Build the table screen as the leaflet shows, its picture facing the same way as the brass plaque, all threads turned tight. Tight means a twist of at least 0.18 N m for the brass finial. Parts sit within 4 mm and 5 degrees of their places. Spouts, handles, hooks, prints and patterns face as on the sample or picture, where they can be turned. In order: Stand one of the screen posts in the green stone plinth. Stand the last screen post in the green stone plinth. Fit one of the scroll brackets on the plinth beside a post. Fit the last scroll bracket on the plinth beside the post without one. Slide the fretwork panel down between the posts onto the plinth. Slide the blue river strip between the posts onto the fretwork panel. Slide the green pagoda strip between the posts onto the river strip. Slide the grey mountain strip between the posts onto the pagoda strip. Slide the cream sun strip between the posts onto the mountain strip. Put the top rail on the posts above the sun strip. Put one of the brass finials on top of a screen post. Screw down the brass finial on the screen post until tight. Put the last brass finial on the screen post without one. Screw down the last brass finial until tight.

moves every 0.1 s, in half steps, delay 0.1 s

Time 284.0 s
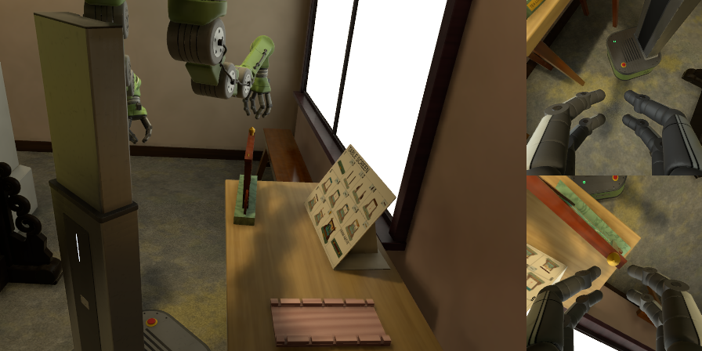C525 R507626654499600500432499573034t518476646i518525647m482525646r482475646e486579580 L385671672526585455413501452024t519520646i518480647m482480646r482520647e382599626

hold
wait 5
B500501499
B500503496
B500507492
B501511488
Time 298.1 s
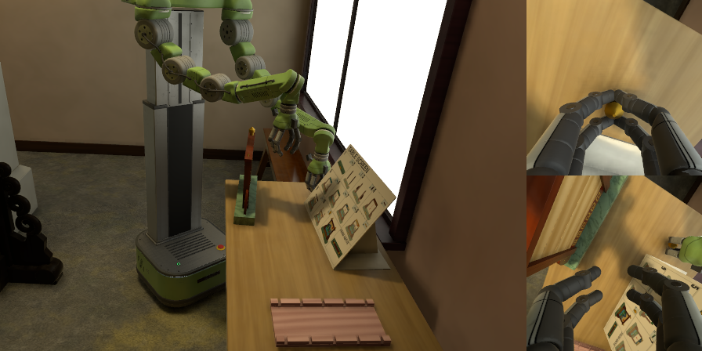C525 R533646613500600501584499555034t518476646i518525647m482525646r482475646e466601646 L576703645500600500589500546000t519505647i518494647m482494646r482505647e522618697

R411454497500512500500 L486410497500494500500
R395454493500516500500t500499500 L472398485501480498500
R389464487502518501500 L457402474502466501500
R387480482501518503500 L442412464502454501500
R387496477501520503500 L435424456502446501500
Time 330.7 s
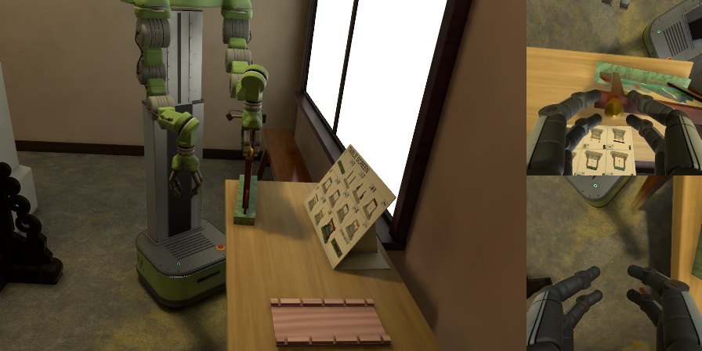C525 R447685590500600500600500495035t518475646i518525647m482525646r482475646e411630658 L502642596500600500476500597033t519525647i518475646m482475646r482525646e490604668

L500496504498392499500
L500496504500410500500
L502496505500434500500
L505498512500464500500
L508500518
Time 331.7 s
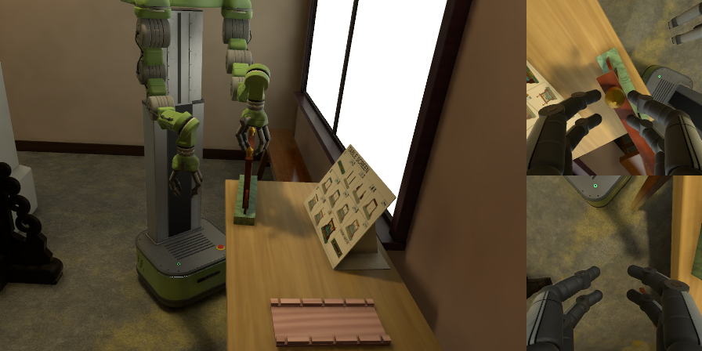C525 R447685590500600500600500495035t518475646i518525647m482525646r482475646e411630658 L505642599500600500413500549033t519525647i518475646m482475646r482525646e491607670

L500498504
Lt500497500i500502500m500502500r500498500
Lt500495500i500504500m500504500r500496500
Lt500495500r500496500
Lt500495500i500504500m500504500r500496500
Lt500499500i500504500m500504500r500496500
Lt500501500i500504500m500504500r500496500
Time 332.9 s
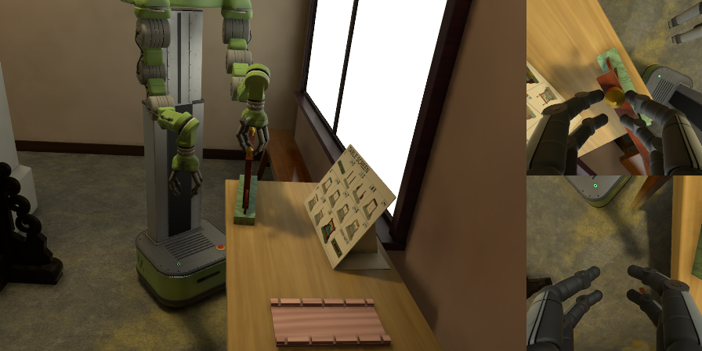C525 R447685590500600500600500495035t518475646i518525647m482525646r482475646e411630658 L505642599500600501413500549026t519521647i518479646m482485646r482515646e491607670

Lm500504500r500496500
Lm500504500r500496500
Lm500504500r500495500
Lm500504500r500495500
Lm500504500r500495500
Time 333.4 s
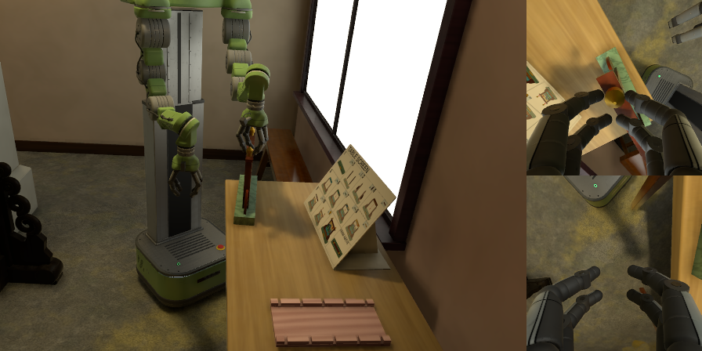C525 R447685590500600500600500495035t518475646i518525647m482525646r482475646e411630658 L505642599500600501413500549026t519521647i518479646m482490646r482510646e491607670

Lm500504500r500496500
Lt500490497i500514496m500512494r500487494
Lt500479492i500528488m500526485r500474484
Lt500472486i500537480m500535475r500465474
Lr500466475
Li500536480r500466476
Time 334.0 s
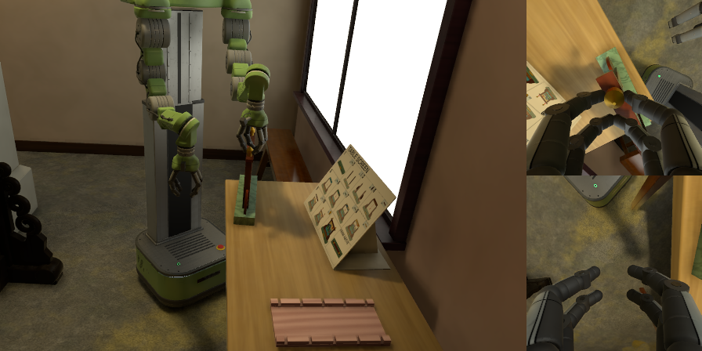C525 R447685590500600500600500495035t518475646i518525647m482525646r482475646e411630658 L505642599500600501413500549019t519517646i518482646m482495645r482504645e491607670

hold
Lt500475487
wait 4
L502496505
hold
hold
hold
L500498504500512500500
L503498504500524500500
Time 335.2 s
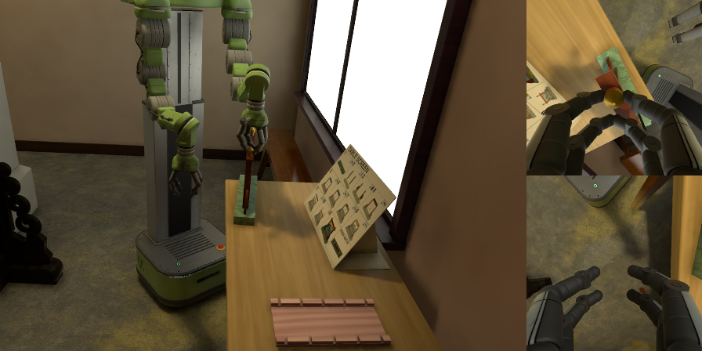C525 R447685590500600500600500495035t518475646i518525647m482525646r482475646e411630658 L505642599500600501413500550019t519517646i518482646m482495645r482504645e491607670

L504498502500538500500
L504498500500548500500
L505498498499554502500
L505498498499556502500
L504498497498556499500
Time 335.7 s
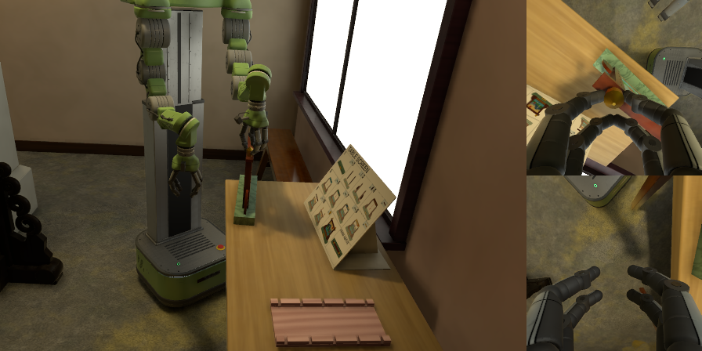C525 R447685590500600500600500495035t518475646i518525647m482525646r482475646e411630658 L506642598500600500439500580019t519517646i518482646m482495645r482504645e491606670

L502498496498554499500
L502498496500554500500
L502498496500554500500
L502498496500554500500
L500498496500554500500
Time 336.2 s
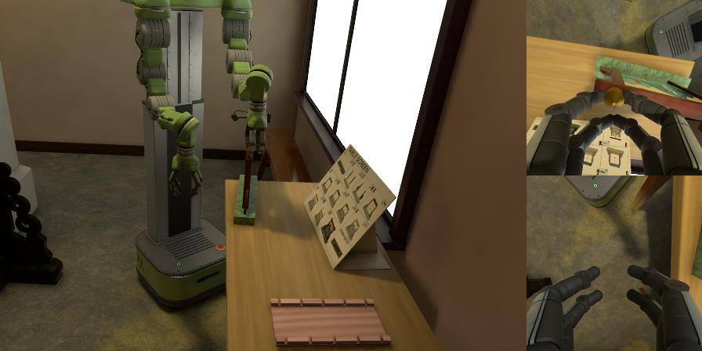C525 R447685590500600500600500495035t518475646i518525647m482525646r482475646e411630658 L507642597500600500485500599019t519517646i518482646m482495645r482504645e492604669

L500498496500554500500
L499498497500554500500
L499498497500554500500
L497498496500556500500
L497498496498556499500
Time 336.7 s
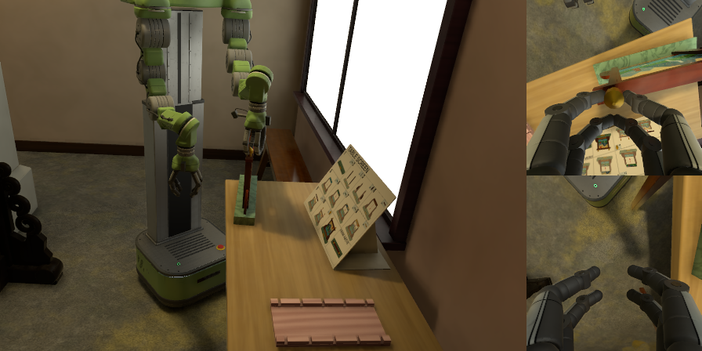C525 R447685590500600500600500495035t518475646i518525647m482525646r482475646e411630658 L506642595500600500534500594019t519517646i518482646m482495645r482504645e492602668

L496498498498554499500
L496498498500554500500
L496498498500554500500
L494498499500554500500
L494498499500554500500
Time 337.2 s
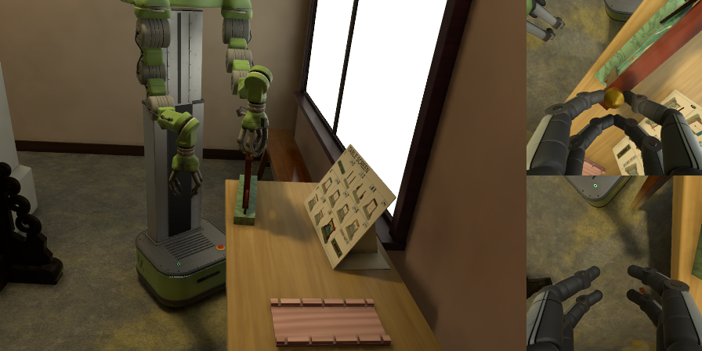C525 R447685590500600500600500495035t518475646i518525647m482525646r482475646e411630658 L505642593500600499575500566019t519517646i518482646m482495645r482504645e491600667

L493498501500554500500
L495498502500552500500
L495498502500544500500
L496498503500532500500
L498498504498518499500
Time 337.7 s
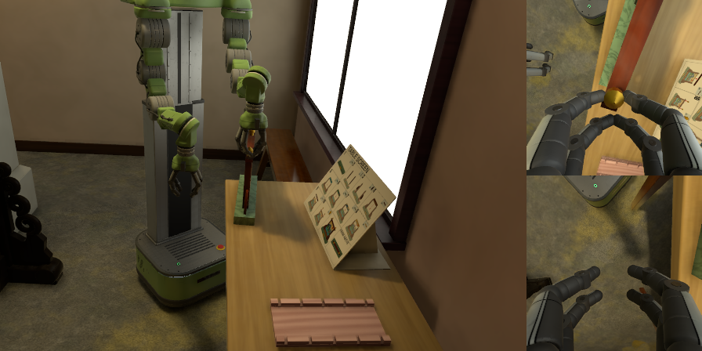C525 R447685590500600500600500495035t518475646i518525647m482525646r482475646e411630658 L504642592500600500596500527019t519517646i518482646m482495645r482504645e491599666

hold
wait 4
L500500504
hold
hold
L498500504500510500500
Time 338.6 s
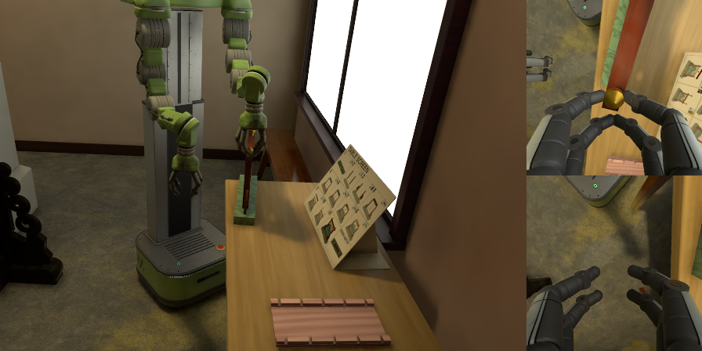C525 R447685590500600500600500495035t518475646i518525647m482525646r482475646e411630658 L504642592500600499597500522019t519517646i518482646m482495645r482504645e490599667

L498500504500520500500
L496500503500534500500
L494500503500542500500
L494500503500548500500
L494500503500548500500
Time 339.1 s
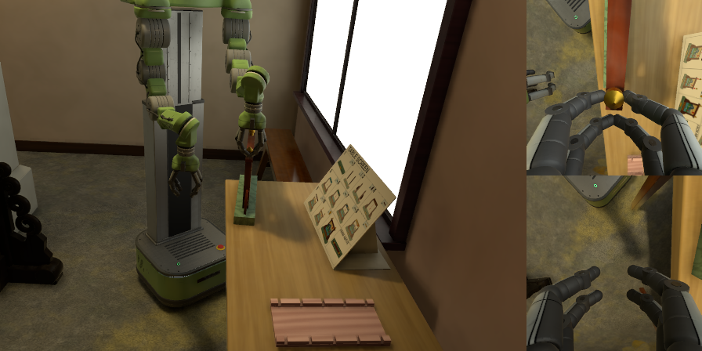C525 R447685590500600500600500495035t518475646i518525647m482525646r482475646e411630658 L503643592500600499600500497019t519517646i518482646m482495645r482504645e490598667

L493500505500548500500
L493500505498546499500
L495500504498538499500t499475488i501537480
L497500505500528500500
L498500504500516500500i501537480
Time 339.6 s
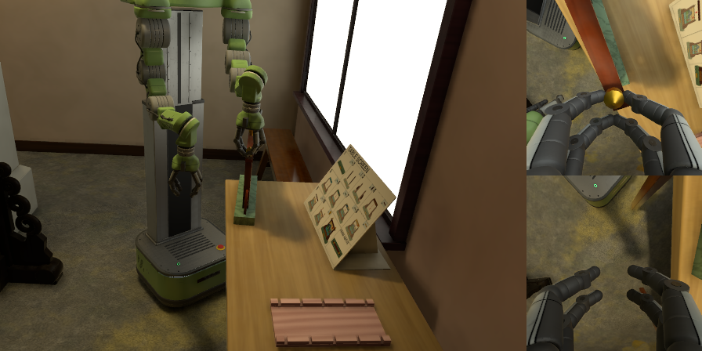C525 R447685590500600500600500495035t518475646i518525647m482525646r482475646e411630658 L501643592500600499591500458019t518517646i518482646m482495645r482504645e489598667

hold
hold
L500500504500508500500
L499500506500516500500
L496500507500528500500
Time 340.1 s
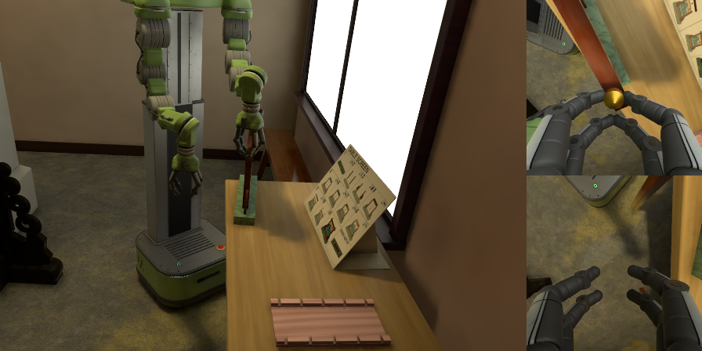C525 R447685590500600500600500495035t518475646i518525647m482525646r482475646e411630658 L501643592500600500587500450019t518517646i518482646m482495645r482504645e489597667

L496500507498536499500
L496500507498540499500
L496500507500542500500
L496500507499542502500
L496500507499540502500
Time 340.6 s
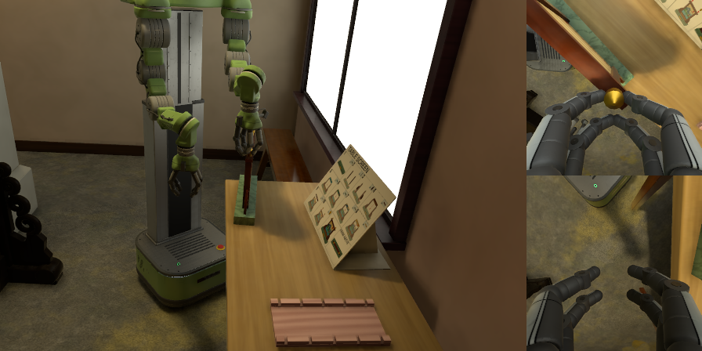C525 R447685590500600500600500495035t518475646i518525647m482525646r482475646e411630658 L500643593500600500565500424019t518517646i518482646m482495645r482504645e488598668

L498500508500534500500
L499500506500524500500
L500500504500512500500
L500500504
hold
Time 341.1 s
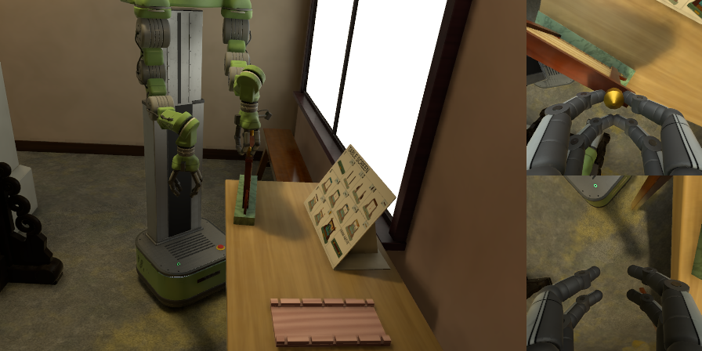C525 R447685590500600500600500495035t518475646i518525647m482525646r482475646e411630658 L499643594500600500547500412019t518517646i518482646m482495645r482504645e488597669

hold
L500500504499508502500
L499500506499518502500
Re501502498 L500502509500530500500e499494506
L500502509500538500500
L500502509500540500500
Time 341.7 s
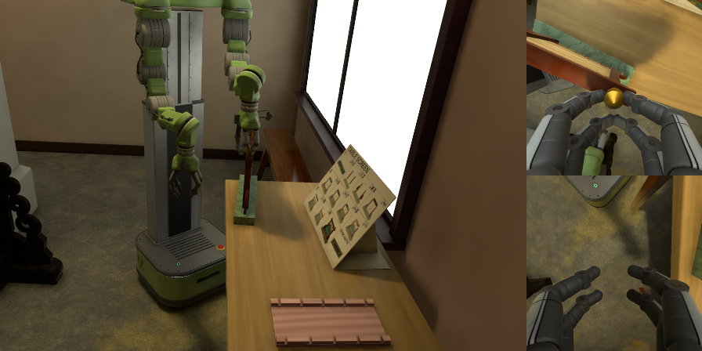C525 R447685590500600500600500495035t518475646i518525647m482525646r482475646e411630658 L499643594500600500536500407019t518517646i518482646m482495645r482504645e488597669

L500502509500540500500
L500502509500542500500
L500502509499540502500
L500500509499534502500
L501502507500524500500
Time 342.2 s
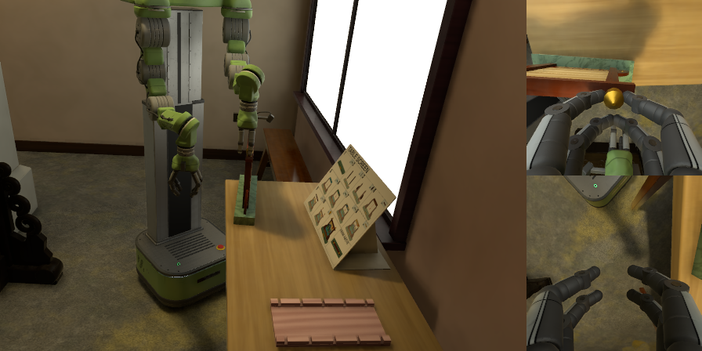C525 R447685590500600500600500495035t518475646i518525647m482525646r482475646e411630658 L499643596500600500499500400019t518517646i518482646m482495645r482504645e488596671

L500502504500512500500
hold
hold
L502502505500508500500
L501500507500518500500
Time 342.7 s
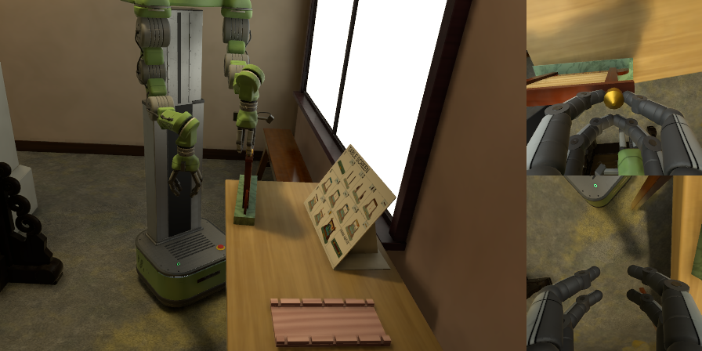C525 R447685590500600500600500495035t518475646i518525647m482525646r482475646e411630658 L499643596500600500488500401019t518517646i518482646m482495645r482504645e488596671

L501500507500530500500
L502502508499536502500
L502502508499540502500t501476488i499537479
L502502508500542500500
L502502508500542500500i499537479
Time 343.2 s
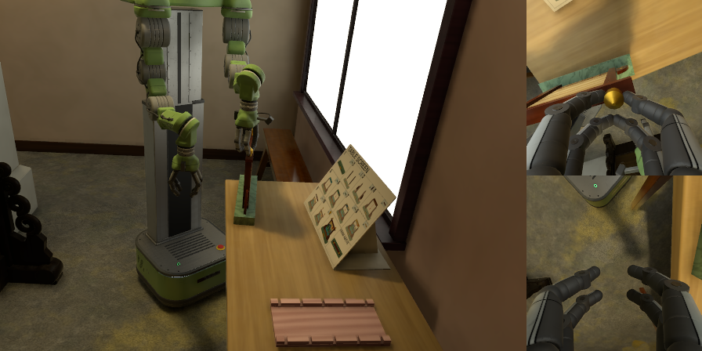C525 R447685590500600500600500495035t518475646i518525647m482525646r482475646e411630658 L499643597499600500462499407019t518517646i518482646m482495645r482504645e488595672

L502502508500540500500i499537479
L503500506500534500500i499537479
L503500506500524500500i499536479
L503500504500514500500i499537479
Lt500475488i499536480
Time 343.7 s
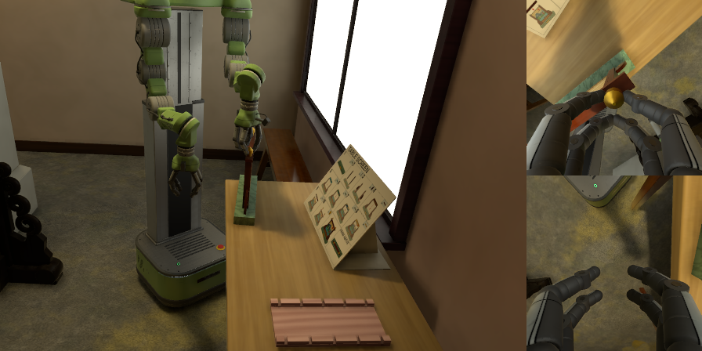C525 R447685590500600500600500495035t518475646i518525647m482525646r482475646e411630658 L499643598500600500435500424019t519517646i518482645m482495645r482504645e488595674

Li499536480
Li499536479
Li499536479
L502502505500504500500i499536479
L502500505500512500500i499536479
L503500506500520500500i499536480
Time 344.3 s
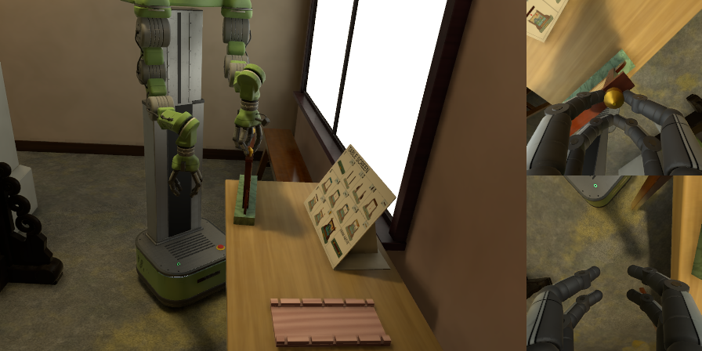C525 R447685590500600500600500495035t518475646i518525647m482525646r482475646e411630658 L499643599500600500431500428019t519517646i518482645m482495645r482504645e488594674

L503500506500524500500
L503500506500528500500
L503500506500528500500
L503500506500524500500
L502500505500516500500
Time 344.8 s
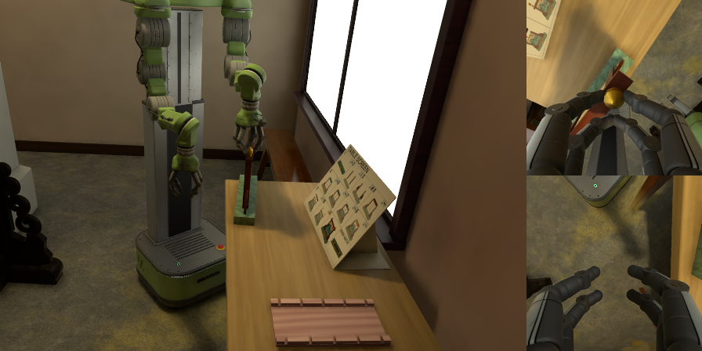C525 R447685590500600500600500495035t518475646i518525647m482525646r482475646e411630658 L500643599500600500416500445019t519517646i518482645m482495645r482504645e488594675

L503502504502508501500
hold
hold
hold
L502500505500508500500
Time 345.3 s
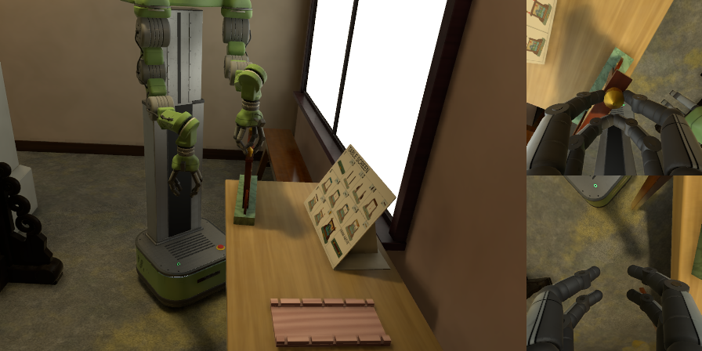C525 R447685590500600500600500495035t518475646i518525647m482525646r482475646e411630658 L500643599500600500413500450019t519517646i518482645m482495645r482504645e488593674

L503502506500518500500
L504502505500530500500
L506502506500538500500
L506502506500540500500
L506502506500542500500
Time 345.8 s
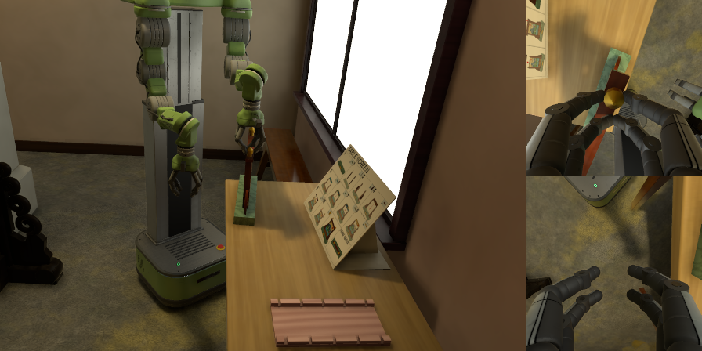C525 R447685590500600500600500495035t518475646i518525647m482525646r482475646e411630658 L501643600500600500404500471019t519517646i518482645m482495645r482504645e489592675

L506500506500542500500
L507500504500540500500
L505502503500534500500
L504500502500526500500
L503500504
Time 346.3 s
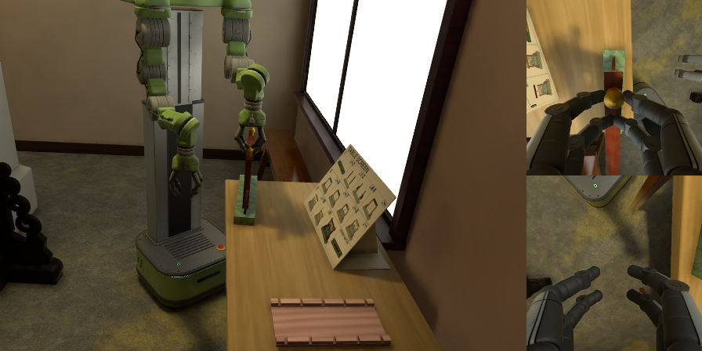C525 R447685590500600500600500495035t518475646i518525647m482525646r482475646e411630658 L503643600500600500400500505019t519517646i518482645m482495645r482504645e489591676

L501502503500504500500
hold
hold
L500500504500494500500
L500500504500488500500
L498502504500486500500
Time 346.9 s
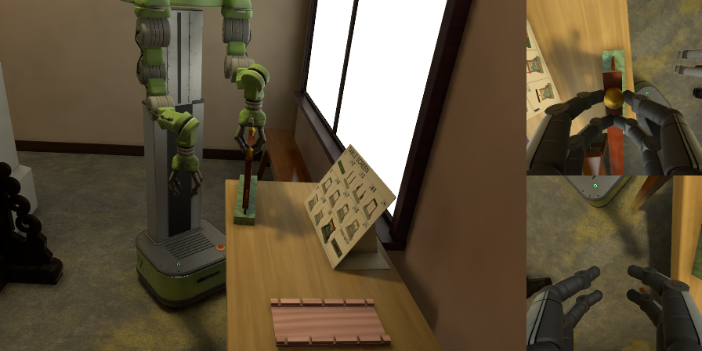C525 R447685590500600500600500495035t518475646i518525647m482525646r482475646e411630658 L503643600500600500400500507019t519517646i518482645m482495645r482504645e489590676

L498502504500486500500
L498500504500490500500
hold
L501502503
hold
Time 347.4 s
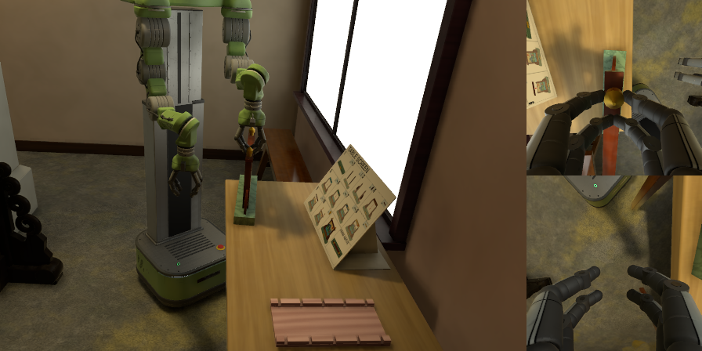C525 R447685590500600500600500495035t518475646i518525647m482525646r482475646e411630658 L502643600500600500400500499019t519517646i518482645m482495645r482504645e489591676

Lt500481492i500529487m500527484r500473484
Lt500493498i500510497m500510496r500490496
Lt500501500i500500501m500499500r500501500
Lt500501500i500499500
Lt500501499i500499499m500499499r500501499
Lt500502499i500498499m500498499r500501499
Lt500506500i500494500m500493500r500507500
Lt500510501i500490501m500485501r500515501
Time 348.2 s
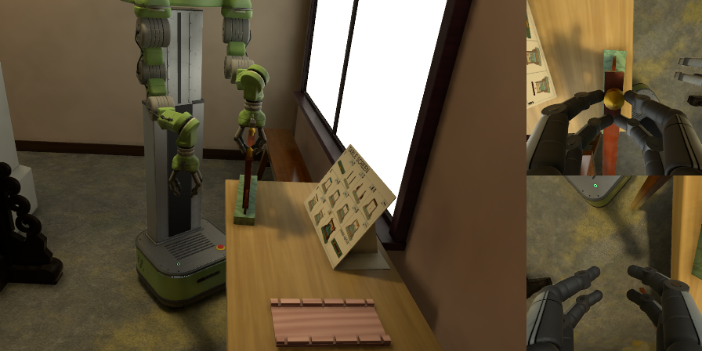C525 R447685590500600500600500495035t518475646i518525647m482525646r482475646e411630658 L502643600500600500400500498025t519520645i518479645m482492645r482507646e489591676

Lt500507501i500493501m500485501r500516501
L501496503500500500500t500502501i500498501
Lt500497500i500502500
Li500504500
Li500503500r500501500
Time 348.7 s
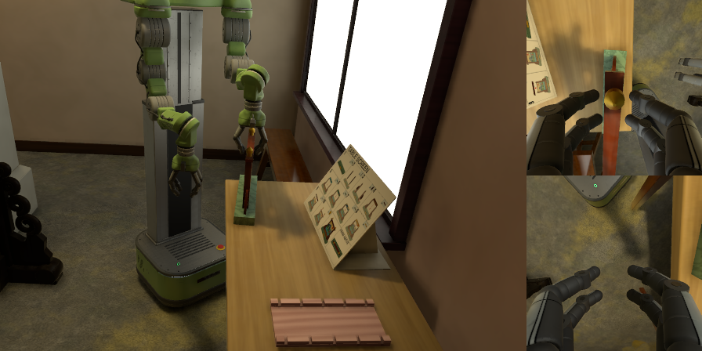C525 R447685590500600500600500495035t518475646i518525647m482525646r482475646e411630658 L502643600500600500400500498037t519526647i518473646m482476646r482524647e489591675

hold
hold
L498498504500484500500
L494498503500466500500
L492498502500446500500
L490500501500432500500
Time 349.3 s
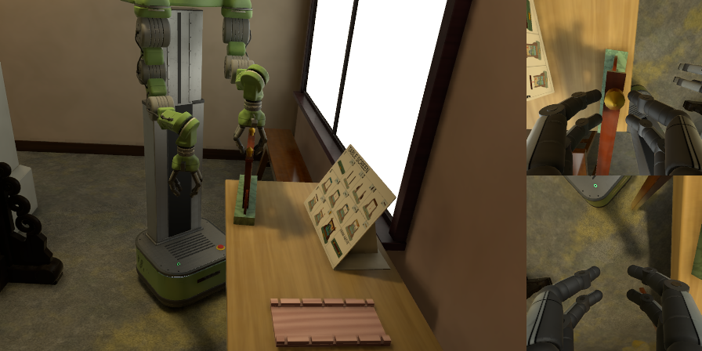C525 R447685590500600500600500495035t518475646i518525647m482525646r482475646e411630658 L502643600500600500401500487033t519525646i518475646m482476646r482524647e489591675

L490498497498424499500
L490498497500424500500
L492498498500424500500
L493498496500424500500
L494498494500424500500
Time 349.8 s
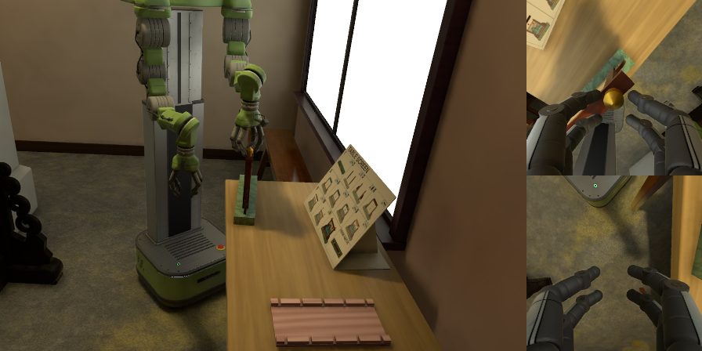C525 R447685590500600500600500495035t518475646i518525647m482525646r482475646e411630658 L500643599500600500430500429033t519525646i518475646m482476646r482524647e488594674

L497498494500422500500
L497498494499422497500
L499500493499424497500
L499498493500424500500
L501498494500422500500
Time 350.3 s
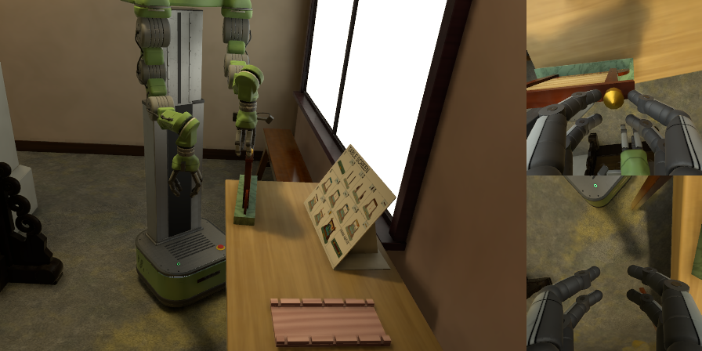C525 R447685590500600500600500495035t518475646i518525647m482525646r482475646e411630658 L499643596501600500492500400033t519525646i518475646m482476646r482524647e487596671

L504498493498422499500
L504498493498424499500
L506498494500424500500
L507498495500424500500
L509498496498422499500
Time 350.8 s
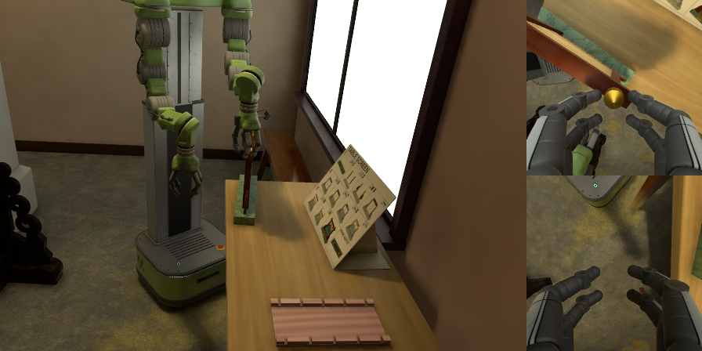C525 R447685590500600500600500495035t518475646i518525647m482525646r482475646e411630658 L499643593501600501558500419033t519525646i518475646m482476646r482524647e488596668

L510498499498426499500
L508498502500438500500
L506498501500456500500
L502498501500476500500
L498496499
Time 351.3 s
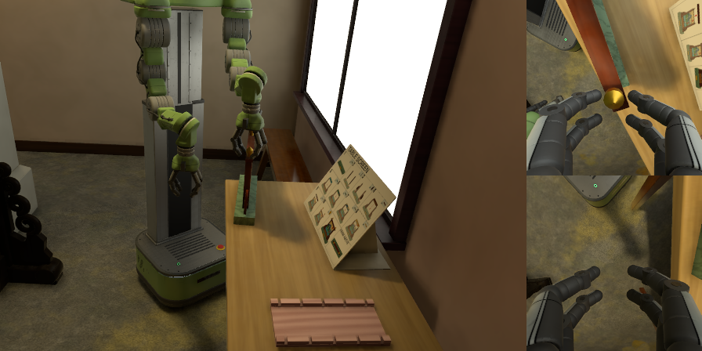C525 R447685590500600500600500495035t518475646i518525647m482525646r482475646e411630658 L501643592501600501594500465033t519525646i518475646m482476646r482524647e489596666

hold
hold
hold
L501496507
hold
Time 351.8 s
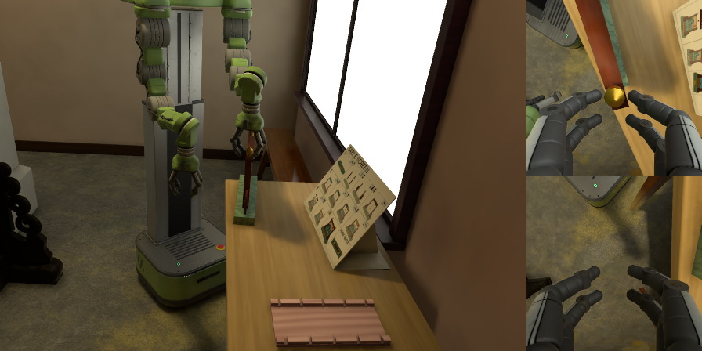C525 R447685590500600500600500495035t518475646i518525647m482525646r482475646e411630658 L501643591500600501595500468033t519525646i518475646m482476646r482524647e489596666

L501496507
hold
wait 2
Lt500496500i500504500m500505500r500495500
hold
Lt500496500i500504500r500495500
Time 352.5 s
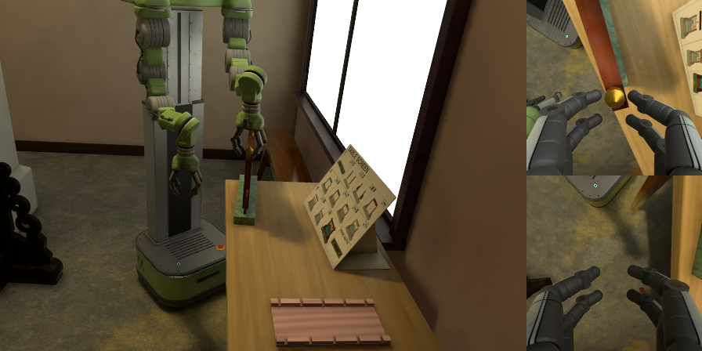C525 R447685590500600500600500495035t518475646i518525647m482525646r482475646e411630658 L501642592501600501595500468032t519524646i518476646m482476646r482524647e489596666

Lt500496500i500504500m500505500r500495500
Lt500496500i500504500m500504500r500495500
Lt499500500i500505500m500505500r500495500
Lt500501500i500499500m500505500r500495500
Li500499500m500505500r500495500
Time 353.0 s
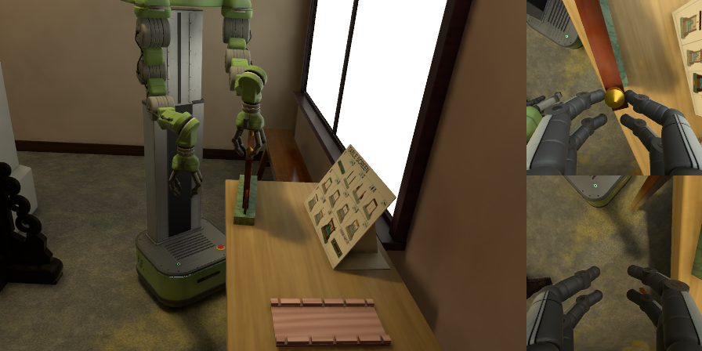C525 R447685590500600500600500495035t518475646i518525647m482525646r482475646e411630658 L501642592500600501595500468023t519520647i518481647m482484646r482516647e489596666

Lm500505500r500495500
Lm500505500r500495500
Lm500505500r500495500
Lm500505500r500495500
Lm500505500r500495500
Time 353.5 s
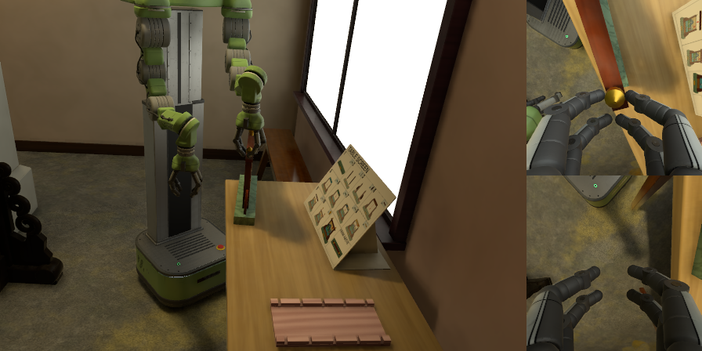C525 R447685590500600500600500495035t518475646i518525647m482525646r482475646e411630658 L501642592500600501595500468025t519521647i518480647m482491647r482509647e489596666

Lt500493498i500509497m500507496r500492496
Lt500483493i500524490m500521488r500478487
Lt500474488i500536481m500533478r500467477
Lt500473487i500537479m500534476r500466475
Lr500466476
hold
Lm500533477
Lt499475487
hold
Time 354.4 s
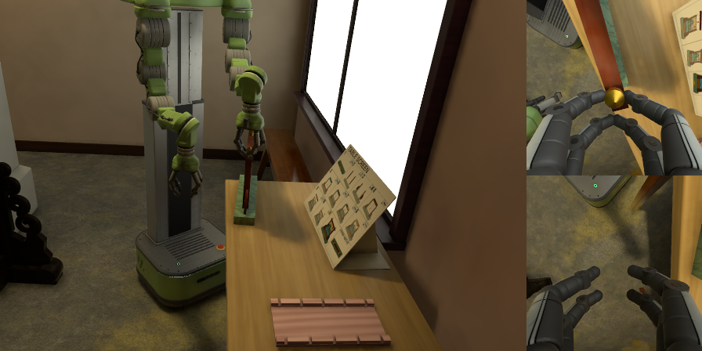C525 R447685590500600500600500495035t518475646i518525647m482525646r482475646e411630658 L501643592500600501595500468019t519517646i518482646m482495645r482504645e489596666

hold
L499496502
hold
hold
hold
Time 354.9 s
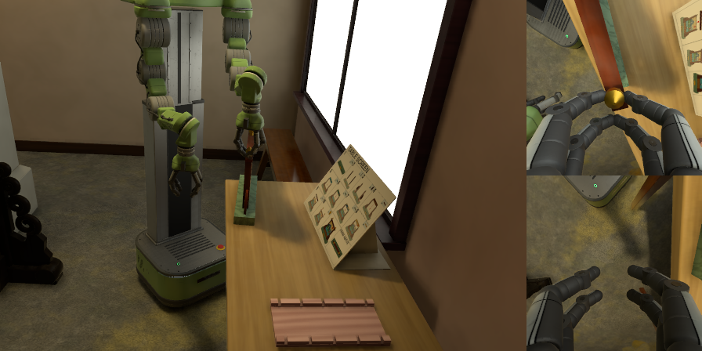C525 R447685590500600500600500495035t518475646i518525647m482525646r482475646e411630658 L501643592500600501595500468019t518517646i518482646m482495645r482504645e489596666

L498498504500508500500
L498498504500518500500
L495498504500530500500
L495498504498538499500
L495498504498540499500
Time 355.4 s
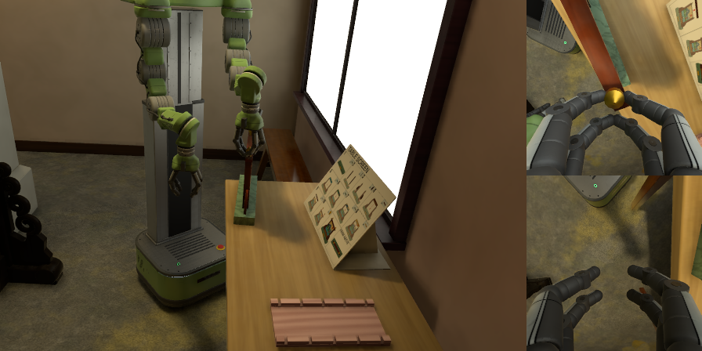C525 R447685590500600500600500495035t518475646i518525647m482525646r482475646e411630658 L500643592501600501589500454019t518517646i518482646m482495645r482504645e489596666

L496498507500542500500
L496498507500542500500
L496498507500542500500
L496498507500534500500
L497498505500524500500
